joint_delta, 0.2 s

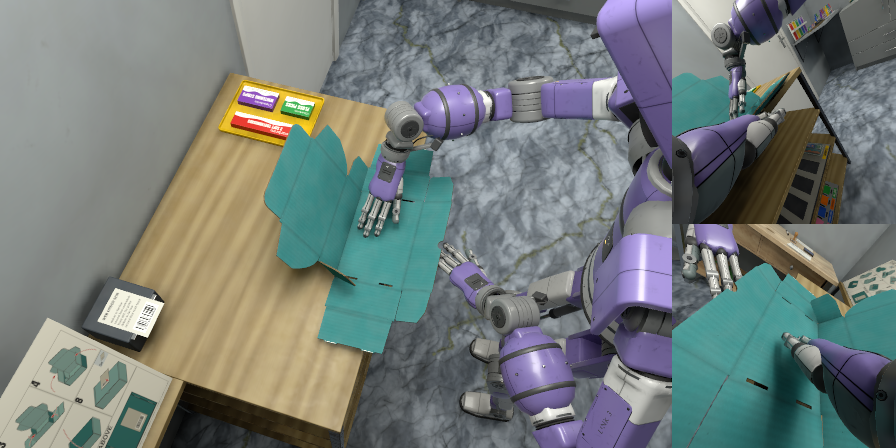R joints 52 30 -44 83 66 -77 -48, 464 -114 870, -5 -15 -99, 18 97 -16, 31, tips 55 104 75, 27 144 96, 4 156 98, -17 144 98. L joints 9 46 -51 132 6 -47 24, 254 48 847, 11 -11 -99, -71 69 -15, 28, tips 55 -104 74, 27 -144 96, 4 -150 106, -17 -144 99. Torso joints 510. Base. Camera 379 555 1994, 15 -45 -88, -96 -29 -2

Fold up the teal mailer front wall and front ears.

R512489478485471480520485t500500500i500499501m499481519r499501499 L541493501530519436516500t500500500i500499500m500497496r500498498 B500500500
